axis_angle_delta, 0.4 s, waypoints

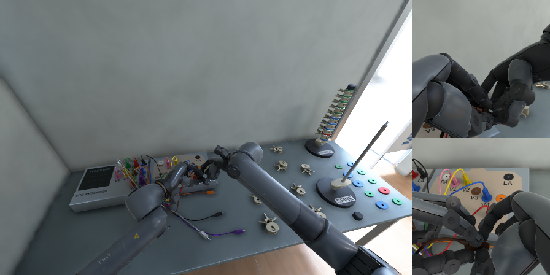R 554 31 146, -34 61 -72, 94 15 -32, 0, tips 17 34 107, 25 57 108, 6 45 63, -14 43 56. L 547 43 170, 32 -67 -67, -91 -2 -41, 6, tips 17 -36 123, 24 -56 125, 6 -61 124, -13 -40 66. Base. Camera 137 3 667, 80 2 -61, 3 -100 0

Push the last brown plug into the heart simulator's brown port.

right position: -0.1 0.1 0.2; gripper: 0.4; thumb: 0.0 -0.3 0.0; index: 0.0 0.2 0.0; middle: 0.0 0.0 0.0; ring: 0.0 0.0 0.0
left position: -0.1 0.2 0.2; gripper: 0.0; thumb: 0.3 -2.1 -0.9; index: -0.1 1.2 -0.5; middle: 0.0 1.3 -0.5; ring: 0.0 0.0 -0.5
